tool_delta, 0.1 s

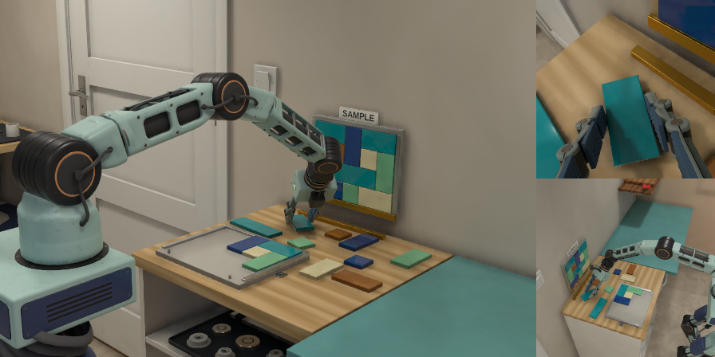R 93 608 1751, -16 74 65, 97 0 24, 48. Base. Camera 640, 0 28 96, 100 -2 0

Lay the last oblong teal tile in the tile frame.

R515488477503500496491 B500500500
